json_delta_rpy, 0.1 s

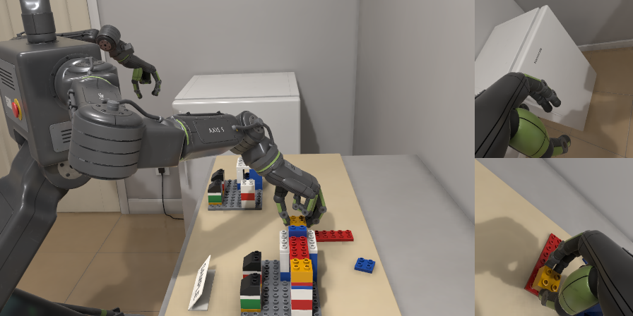R 314 -522 858, 1 1 -100, 76 -65 0, 26, tips 15 24 124, 24 65 125, 7 65 125, -10 42 56, -22 42 51. L 418 302 972, 0 1 -100, -100 -1 0, 42, tips 15 -18 124, 23 -75 125, 6 -75 125, -10 -40 66, -22 -39 59. Base. Camera -263 -1088 1312, 56 74 -36, 78 -62 -5

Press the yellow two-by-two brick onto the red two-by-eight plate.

{"right": {"position": {"x": -0.2, "y": -0.1, "z": -4.0}, "rotation": {"roll": -0.4, "pitch": 0.6, "yaw": -0.5}, "grip": 0.12}}
